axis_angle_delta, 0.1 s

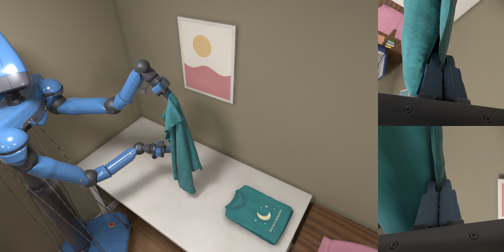R 740 78 1173, 98 2 -17, -2 100 0, 6. L 770 43 1556, 57 -13 -81, 21 98 0, 7. Base. Camera 862 -1052 2286, -2 77 -64, 100 -4 -8

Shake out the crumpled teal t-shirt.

right position: -1.0 0.4 0.3; rotation: 0.00 0.02 1.00 1.0; gripper: 0.0
left position: -0.2 0.9 0.1; rotation: 0.07 -0.54 0.84 1.8; gripper: 0.0
base: 0.0 0.0 0.0
